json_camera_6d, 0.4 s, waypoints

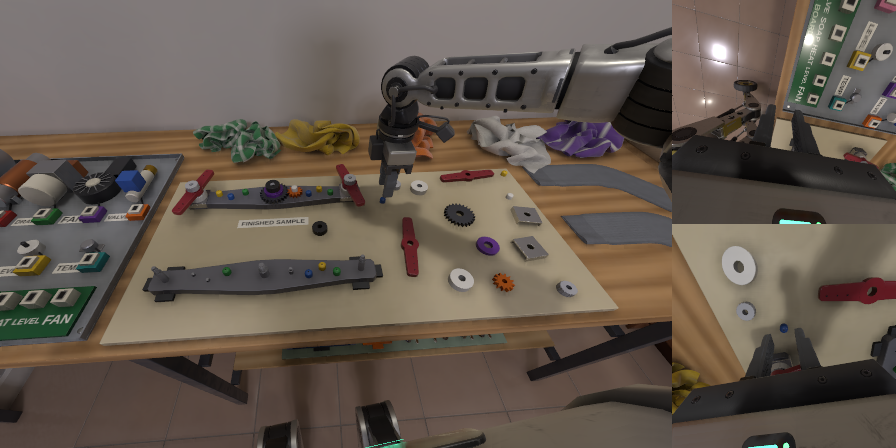R 108 -83 556, 0 65 76, 8 76 -65, 30. L -467 85 263, 0 65 76, -7 -76 65, 24. Base. Head -10 49. Camera 1270, 0 -65 -76
{"right": {"position": [0.108, -0.083, 0.556], "rotation": [0.996, -0.062, 0.056, 0.084, 0.756, -0.650], "gripper": 0.030}, "left": {"position": [-0.467, 0.085, 0.263], "rotation": [-0.998, 0.053, -0.046, -0.070, -0.757, 0.650], "gripper": 0.024}, "base": [0.000, 0.000, 0.000], "head": [-0.170, 0.862]}

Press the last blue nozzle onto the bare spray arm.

{"right": {"position": [0.108, -0.063, 0.580], "rotation": [0.996, -0.063, 0.056, 0.084, 0.755, -0.650], "gripper": 0.030}, "left": {"position": [-0.467, 0.085, 0.264], "rotation": [-0.998, 0.053, -0.046, -0.070, -0.756, 0.650], "gripper": 0.024}, "base": [0.000, 0.000, 0.000], "head": [-0.168, 0.862]}
